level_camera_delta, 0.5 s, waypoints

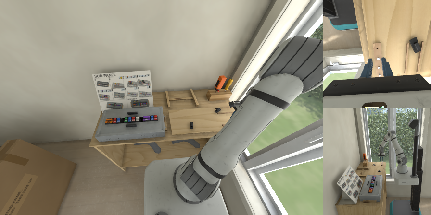R 480 592 411, -1 100 0, -8 0 100, 24. Base. Head -5 49. Camera 694, 0 75 66, 100 0 0

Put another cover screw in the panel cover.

R524532504500500500500 B500500500
